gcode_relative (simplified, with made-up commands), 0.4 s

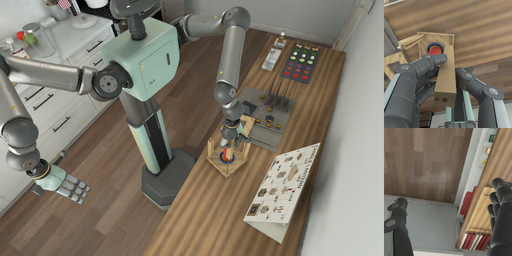R 202 -593 423, 1 0 -100, 91 41 1, 126, tips 0 -75 145, 23 74 147, 0 74 147, -23 74 147. L 534 -15 312, 1 4 -100, -22 -97 -4, 18, tips 0 17 144, 23 -11 145, 0 -18 147, -23 -12 145. Base. Camera 792 -538 1188, -41 45 -80, 78 62 -6

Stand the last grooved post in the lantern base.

T2 G91 G1 X-0.3 Y0.4 Z-69.4 A0.0 B0.0 C0.0 S2.8
